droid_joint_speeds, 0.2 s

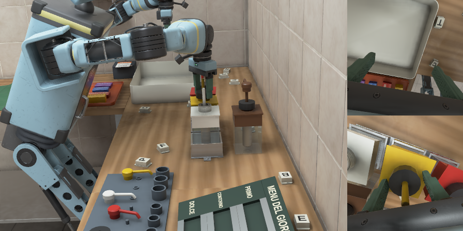R joints 126 28 -102 94 -80 83 33, 519 -122 175, 0 0 -100, -52 85 0, 65. L joints 124 78 -74 117 104 -111 41, 383 404 291, 0 0 -100, -2 -100 0, 110. Torso joints 425. Base. Camera 481 -1792 684, -4 94 -33, 100 2 -6

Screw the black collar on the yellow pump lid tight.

[-0.06, 0.01, 0.06, 0.00, -0.05, 0.04, -2.07, 0.41, -0.01, 0.00, -0.01, 0.00, -0.01, 0.01, 0.00, 0.00, 0.003, 0.000, 0.000, 0.00]
